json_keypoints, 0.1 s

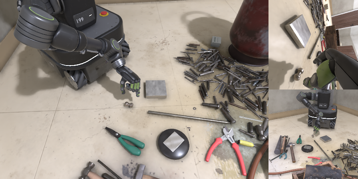R 437 -48 72, 25 -48 -84, 90 44 2, 35, tips 16 16 113, 17 84 113, 6 50 71, -12 46 64, -26 44 58. Camera 787 -365 672, -45 44 -77, 73 69 -3
{"arm": {"points": [406.1, 10.1, 172.7, 412.2, -59.7, 71.5, 461.1, -35.4, 72.4], "thumb": [16.4, 16.3, 113.1], "index": [16.8, 84.0, 112.7], "middle": [6.4, 50.1, 71.1], "ring": [-11.9, 46.4, 63.7], "little": [-26.4, 43.6, 57.8]}}

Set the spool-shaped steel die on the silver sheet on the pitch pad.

{"arm": {"points": [396.4, 13.0, 169.5, 401.2, -58.9, 69.5, 451.5, -33.3, 69.4], "thumb": [16.1, 14.8, 112.6], "index": [16.7, 85.4, 112.8], "middle": [6.4, 50.0, 70.6], "ring": [-11.9, 46.4, 64.2], "little": [-26.5, 43.6, 57.9]}}
